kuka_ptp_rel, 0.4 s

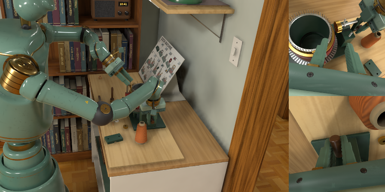R joints 69 13 -56 63 91 -106 -20, 609 -85 83, 7 18 -98, -100 -4 -8, 17. L joints 84 43 -84 128 57 -78 -95, 519 70 223, 67 -38 -64, -49 -87 0, 35. Torso joints 286. Base. Camera 282 -1269 882, 20 85 -48, 98 -20 6

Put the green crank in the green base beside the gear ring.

R: PTP_REL {A1 -1.64, A2 0.09, A3 -0.20, A4 0.55, A5 -2.73, A6 2.91, A7 -0.76}
R: GRIP(0.0)
L: PTP_REL {A1 -0.01, A2 0.02, A3 0.00, A4 -0.03, A5 0.00, A6 0.05, A7 -0.04}
